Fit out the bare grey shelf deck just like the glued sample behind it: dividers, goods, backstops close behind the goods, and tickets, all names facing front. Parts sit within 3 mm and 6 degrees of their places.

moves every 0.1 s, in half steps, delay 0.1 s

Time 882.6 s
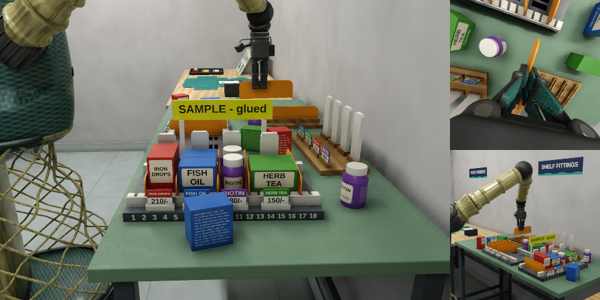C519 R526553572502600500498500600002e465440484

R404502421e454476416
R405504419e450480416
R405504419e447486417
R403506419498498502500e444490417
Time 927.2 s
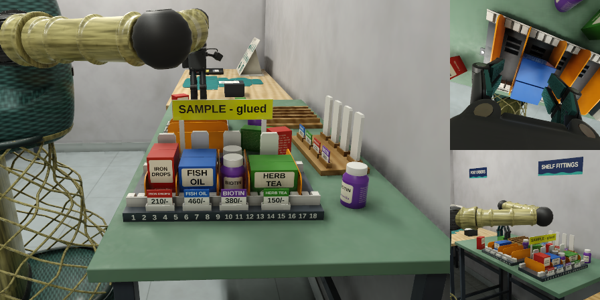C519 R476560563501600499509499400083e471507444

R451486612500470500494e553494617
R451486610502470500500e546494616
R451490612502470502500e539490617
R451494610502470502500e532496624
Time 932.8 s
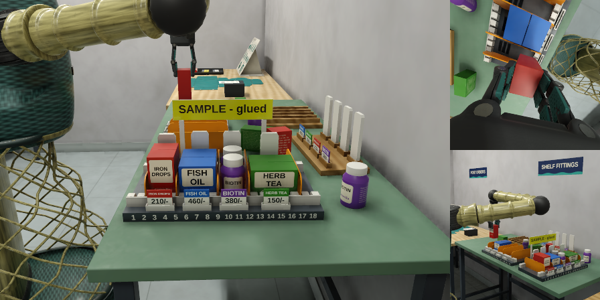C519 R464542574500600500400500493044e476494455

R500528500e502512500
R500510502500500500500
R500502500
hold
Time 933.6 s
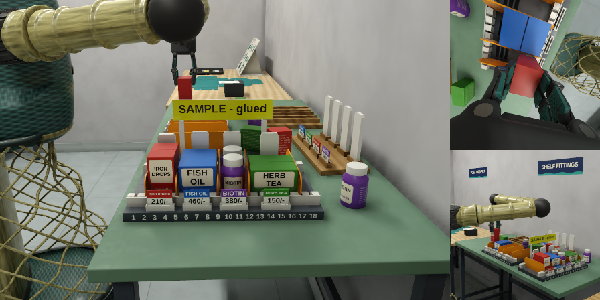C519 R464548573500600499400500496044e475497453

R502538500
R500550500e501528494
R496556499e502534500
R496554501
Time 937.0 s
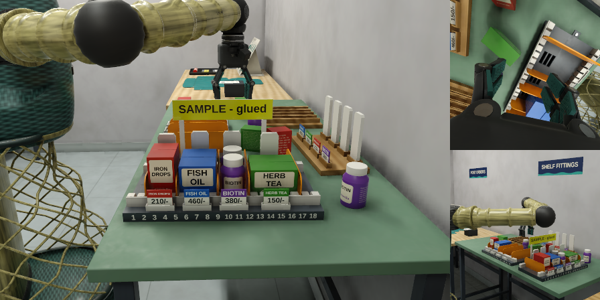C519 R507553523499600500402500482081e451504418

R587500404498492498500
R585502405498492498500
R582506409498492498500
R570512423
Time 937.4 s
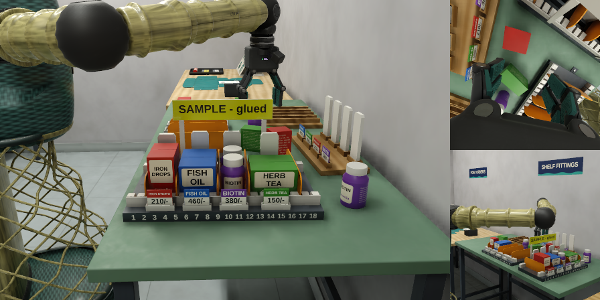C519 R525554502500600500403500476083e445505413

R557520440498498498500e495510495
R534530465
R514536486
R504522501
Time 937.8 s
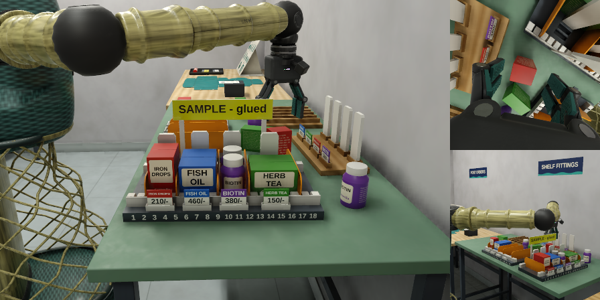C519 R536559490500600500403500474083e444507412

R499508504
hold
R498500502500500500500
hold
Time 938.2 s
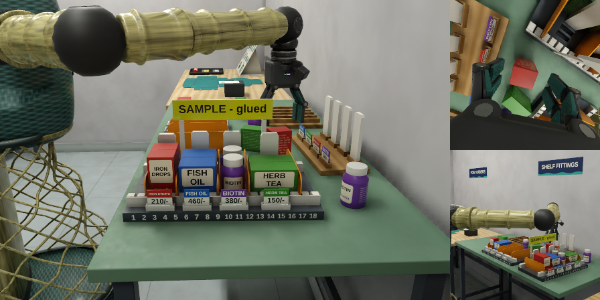C519 R536562490500600500403500474083e444507412

hold
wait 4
R499498504
hold
hold
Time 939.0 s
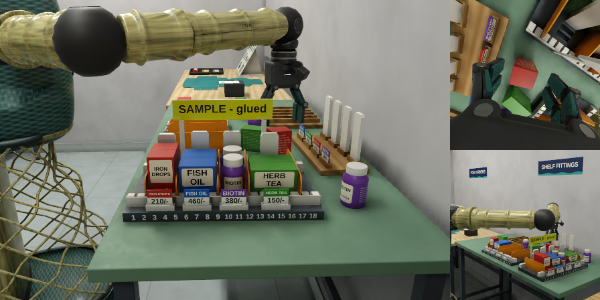C519 R536562491500600500403500474083e444507412

hold
R497512504500498500500
R499526508500496500500
R499534508
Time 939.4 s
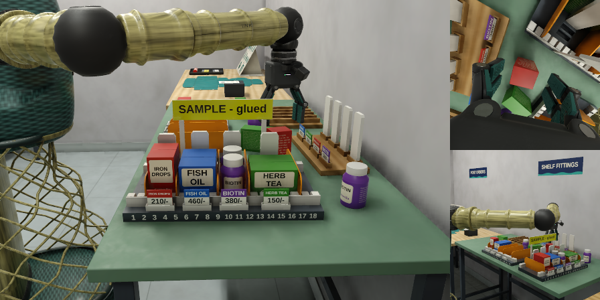C519 R536563491500600500403500474083e444507412

R499534504
R498520502
R498506502
R500500502
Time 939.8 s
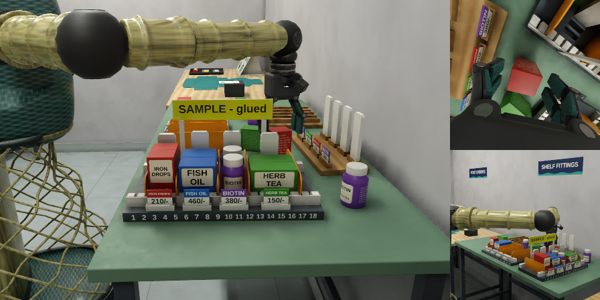C519 R536569492500600500404500473083e445508413

hold
R500500502500500500468
hold
hold
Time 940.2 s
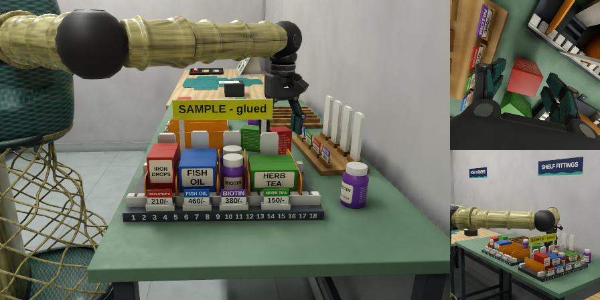C519 R536570492500600500404500473069e445508413

hold
hold
hold
R498478500
R498456502
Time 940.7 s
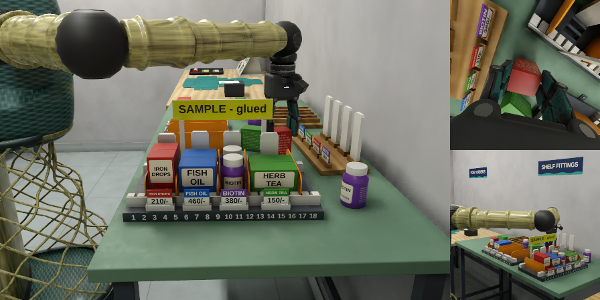C519 R536568492500600500404500473054e445508412

R495432505e504494503
R490420515500496500500e505492505
R472424538500488500500e507484507
R454432564500476500500
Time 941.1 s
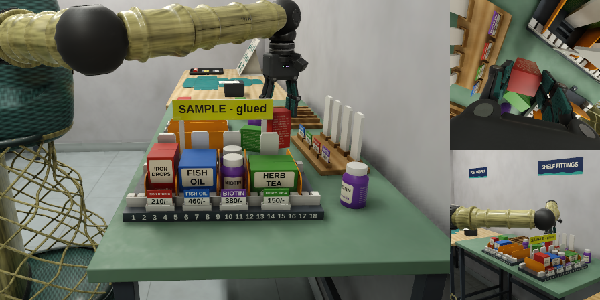C519 R534555494500600500404500471054e445507413

R441446584498462502500
R431458597498452502500
R426470602500448502500e526488526
R427478600502446502500e530492531
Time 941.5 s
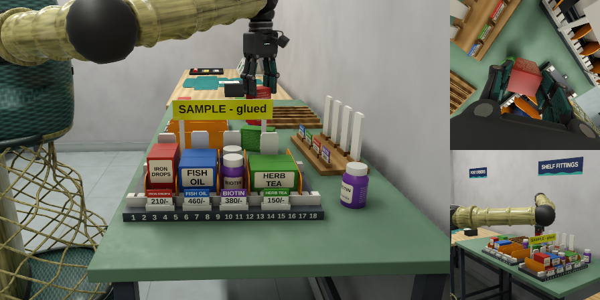C519 R519543515501600499420500440054e450502418

R429482601502446502500e535490537
R428482605500446500500e540490544
R426482606500446500500e543488551
R424482604502444502500e543488553
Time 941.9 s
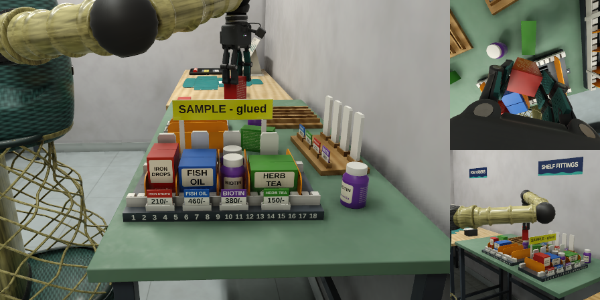C519 R504540537501600499450500413054e458500427

R424482602502444502500e546486561
R426486602500446502500e547482566
R426492602500450500500e548484574
R429502599502456500500e545492577
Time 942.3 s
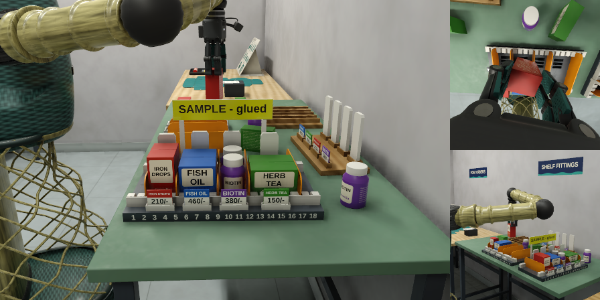C519 R490537556500600499484499401054e466497437

R441518582502470502500e537498564
R456532562502484502500e529510551
R475540535
R490540513502498500500
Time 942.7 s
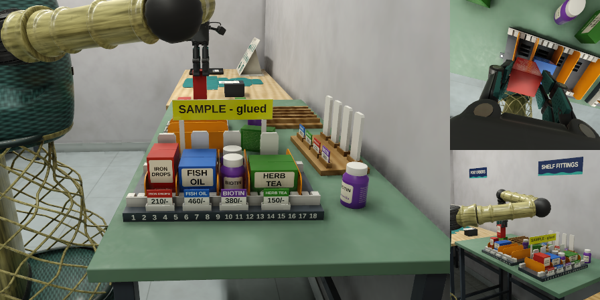C519 R478542572500600499503499400054e474496451

R498526502
R500510500500500500500
R500502502
hold
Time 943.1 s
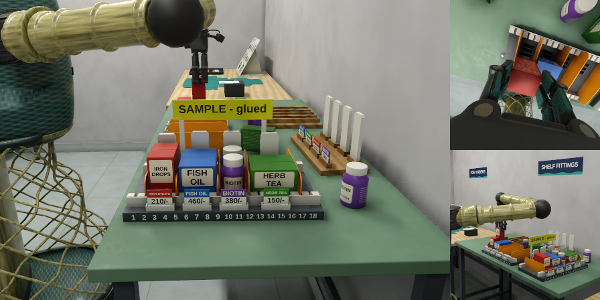C519 R478546573500600500504500400054e475498453

hold
hold
hold
R499508504
R499520504
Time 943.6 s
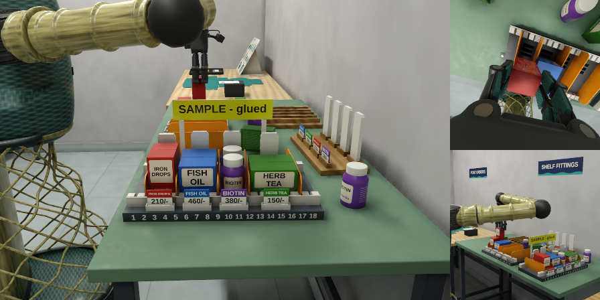C519 R478547573500600500504500400054e475498453

R499538504e503522505
R500550502
R498556500
R494556499
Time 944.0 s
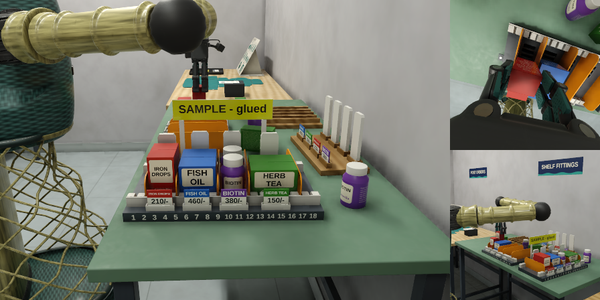C519 R478556573500600500504500400054e476502453

R492548501500500500500e500522498
R490534501e500520498
R492518499e500514500
hold
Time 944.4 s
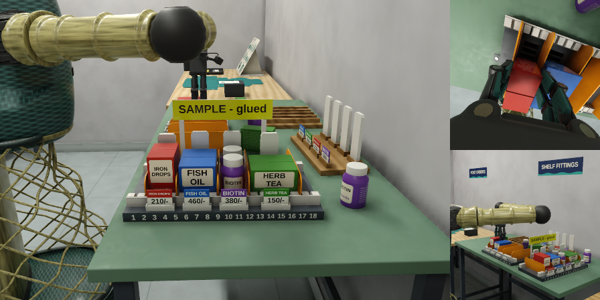C519 R476565573500600500504500400054e476507453

hold
hold
hold
R498500500500500500510
R498500500500500500508
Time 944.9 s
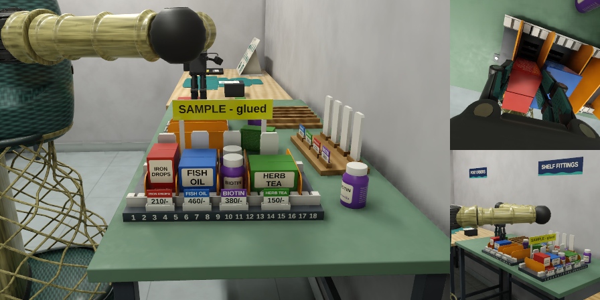C519 R476565573500600500504500400054e476507452

hold
hold
hold
hold
R500480502
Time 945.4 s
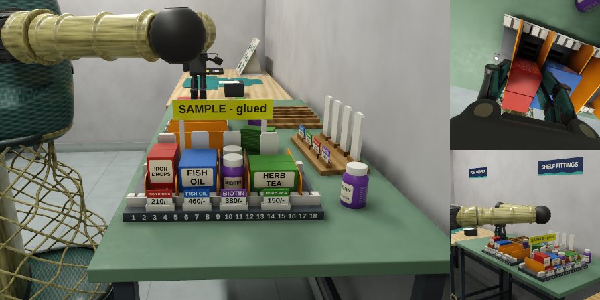C519 R476565573500600500504500400062e476507452

R501460504
R510454516500504500500
R520462529500512500500e512484528
R537478550498532500500e523492552
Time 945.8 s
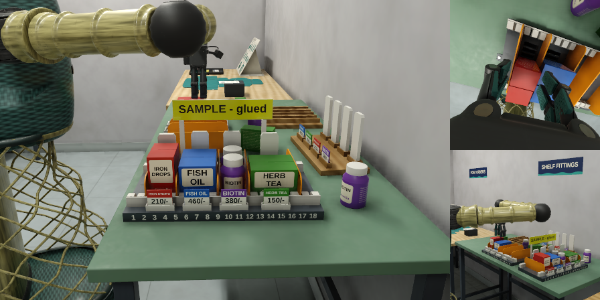C519 R477558574500600500502500400062e476503454

R549492568498554500500e529492567
R553502579500568500500e529494577
R555508581500574500506e527500577
R555510579500576498500e525502580
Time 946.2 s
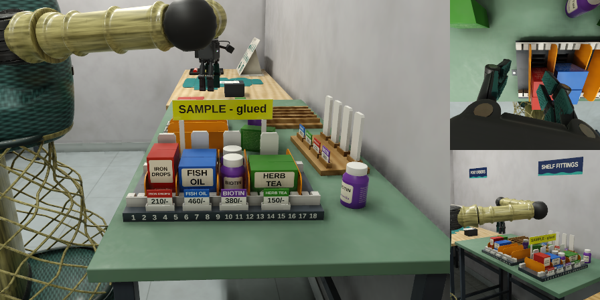C519 R487556587499600499467499405062e482502467

R557514579500576498510e521500578
R557514579500576498500e518498582
R555510579500576498500e515500577
R555512579500576498500e513504579
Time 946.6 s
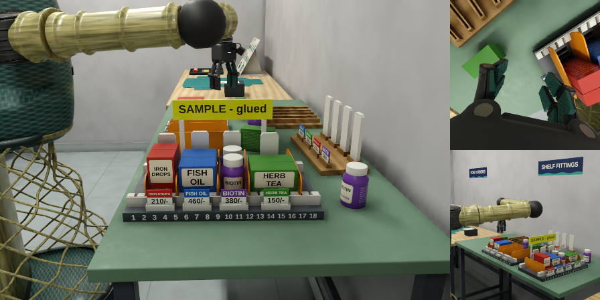C519 R499558604499600499421498438072e486502485

R553518577500572498500e510506580
R549526568500556498500e507508574
R540532556500538498500e504514557
R527538534502520498500e503518537
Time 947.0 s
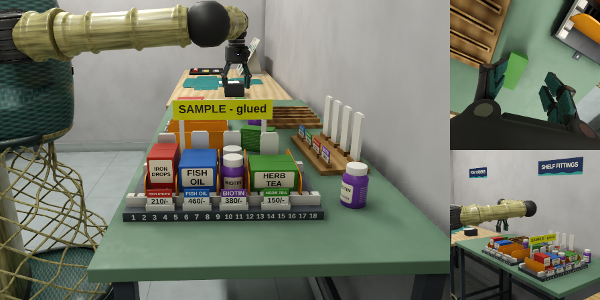C519 R511562620499600499401499485072e489503502

R512538514e502522514
R504524503
R500510500
R498504500500500498500
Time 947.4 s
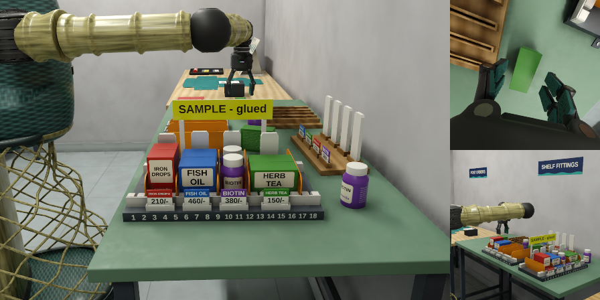C519 R514569625499600499400499493072e489506508

hold
hold
hold
hold
hold
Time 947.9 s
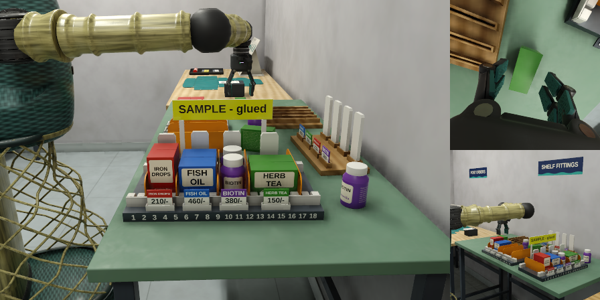C519 R514569625500600500400500493072e489507507

R500500500
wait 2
R500510500500502500500
R502518500500504500500
R502526500
R502528500500502500500
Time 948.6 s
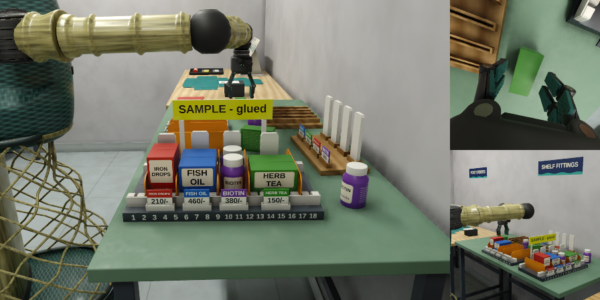C519 R515572625500600500400500495072e489507507

R500530500e502520500
R500530500e502518502
R500522500e500512502
Re500506500
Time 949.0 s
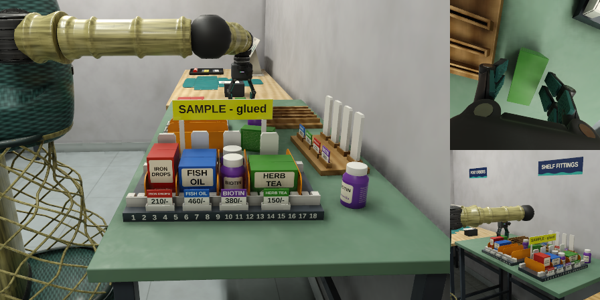C519 R515579625500600499400500496072e489511508

hold
hold
R500502500500500500469
hold
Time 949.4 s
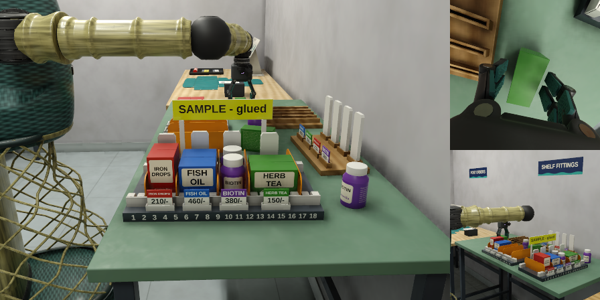C519 R515579625500600500400500496072e489511508

hold
hold
hold
hold
R498478502500500498497
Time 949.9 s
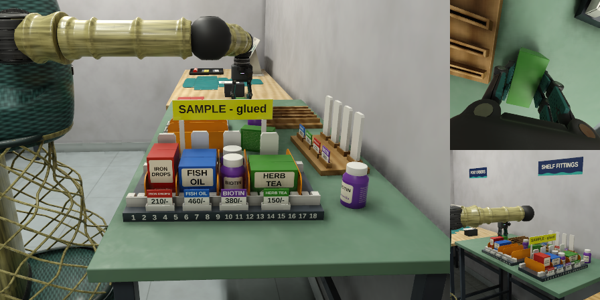C519 R515579625500600499400500496044e489511508

R498454500500500498497e500480498
R497428495500502500497e499470492
R494412487500506500500e498456486
R483408465500520500500e496450461
